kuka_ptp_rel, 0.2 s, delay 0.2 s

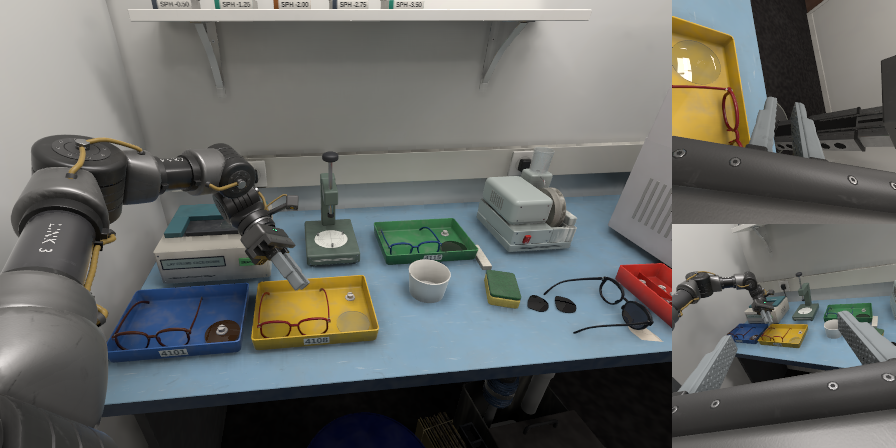R joints 74 59 -40 144 -36 -4 -67, 415 -107 393, 35 93 -7, 93 -36 -1, 110. L joints 111 65 -128 75 -61 73 -123, 480 434 145, -8 -86 -50, -77 -27 58, 17. Torso joints 747. Camera 121 57 568, 67 54 -50, 63 -78 0

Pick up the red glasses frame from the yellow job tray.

R: PTP_REL {A1 -0.01, A2 0.05, A3 0.03, A4 0.05, A5 0.03, A6 0.02, A7 0.02}
L: PTP_REL {A1 4.23, A2 3.64, A3 0.89, A4 8.77, A5 -3.30, A6 -16.14, A7 5.77}
